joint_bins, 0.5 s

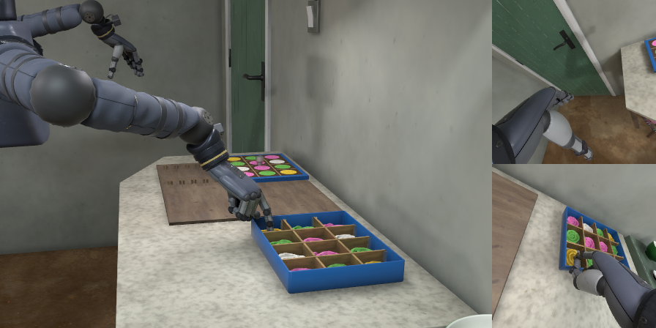R joints 82 77 -101 115 49 -67 83, 482 -397 32, -9 7 -99, 84 -53 -11, 0, tips 33 78 94, 28 111 121, 5 40 64, -10 37 59, -22 37 55. L joints 68 107 -48 126 79 -79 51, 379 480 265, 0 0 -100, -88 -48 0, 96, tips 15 12 123, 21 -106 124, 4 -106 125, -13 -107 122, -28 -104 102. Torso joints 644. Base. Camera 148 -1454 436, 31 92 -24, 95 -32 0

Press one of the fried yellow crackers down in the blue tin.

130 127 130 127 131 126 126 0 128 128 128 128 128 128 128 128 128 128 128 128 128 128 128 128 128 128 128 128 128 128 255 128 128 128 128 128 128 128 128 128 128 128 128 128 128 128 128 128 128 128
